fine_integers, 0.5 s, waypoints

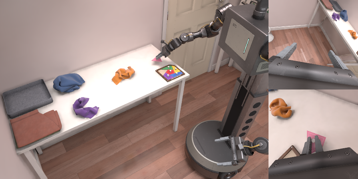R 410 -584 70, 66 -26 -71, -36 -93 1, 12. L 467 488 228, 67 -42 -61, -36 -90 23, 110. Base. Camera 1006 984 1255, -17 -71 -68, -97 26 -3
41041,-58402,6997,27300,-4994,11335,1249,46665,48781,22825,25117,-3359,11238,11000,0,0,0

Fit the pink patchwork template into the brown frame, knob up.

40878,-52875,7090,29658,3678,12328,25,46662,48781,22829,25119,-3358,11240,11000,-6,-3,-2
